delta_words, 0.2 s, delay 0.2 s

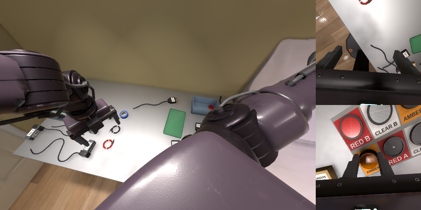R 382 675 207, 6 99 9, 83 0 -55, 38. L -198 372 180, 0 100 0, 72 0 69, 110. Base. Camera 1493, 0 78 63, 100 0 0

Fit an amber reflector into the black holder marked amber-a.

R left 1 down 11 near 1 tipaway 0 close 12 L right 0 tipaway 0 B500500500
